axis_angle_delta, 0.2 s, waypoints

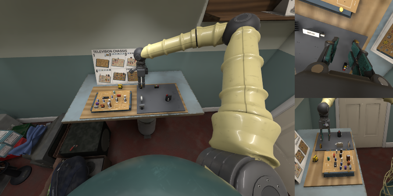R 748 -273 104, 0 1 -100, 93 -36 0, 40. Camera 124 -35 628, 63 -29 -72, -42 -91 0

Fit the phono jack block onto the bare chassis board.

position: -0.1 -9.4 -0.6; rotation: -0.49 0.40 0.78 0.3
